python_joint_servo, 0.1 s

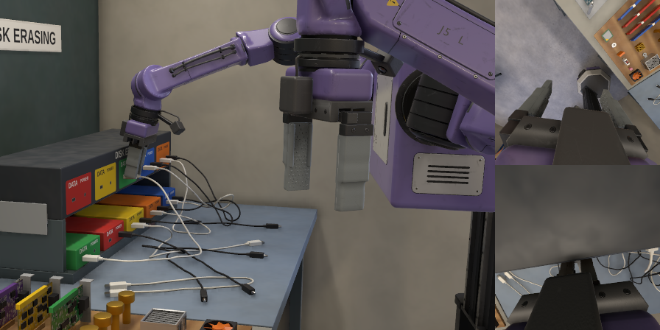R joints 119 31 37 71 -40 -67 48, 648 -299 1028, 22 -3 -98, -11 -99 0, 16. L joints 103 118 106 121 -10 -160 104, 248 524 1163, 1 0 -100, 48 -88 1, 94. Torso joints 816. Base. Camera 280 1201 1292, 7 -99 -16, -100 -7 2
right.servo_j([2.077, 0.545, 0.650, 1.234, -0.704, -1.170, 0.837])
right.gripper.move(0.016)
left.servo_j([1.806, 2.062, 1.850, 2.110, -0.167, -2.800, 1.816])
left.gripper.move(0.094)
torso.move(0.816)
base.move(0.000, 0.000, 0.000)

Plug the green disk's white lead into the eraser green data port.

right.servo_j([2.071, 0.538, 0.646, 1.225, -0.704, -1.160, 0.830])
right.gripper.move(0.000)
left.servo_j([1.807, 2.047, 1.842, 2.103, -0.175, -2.797, 1.819])
